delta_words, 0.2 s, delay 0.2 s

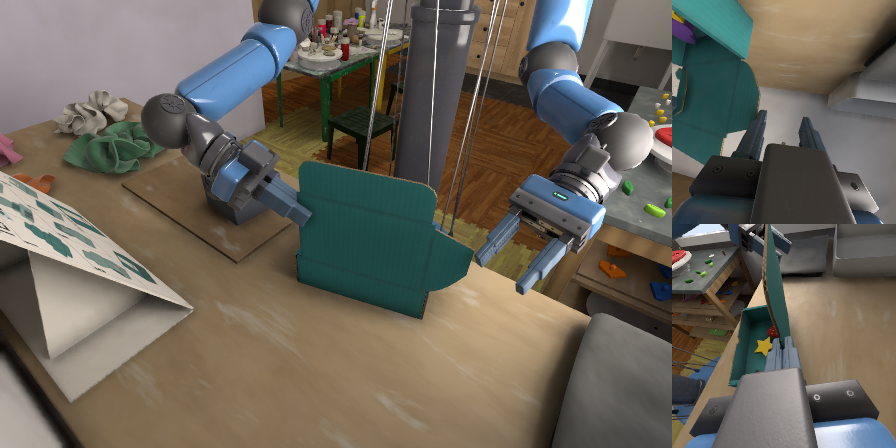R -45 348 443, 82 50 -28, -32 1 -95, 4. L 213 347 332, -68 51 -53, 61 0 -79, 48. Base. Camera 1286, 1 64 77, 100 -1 0

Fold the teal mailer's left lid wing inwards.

R down 1 near 1 tipaway 0 close 4 L left 3 away 30 tipaway 0
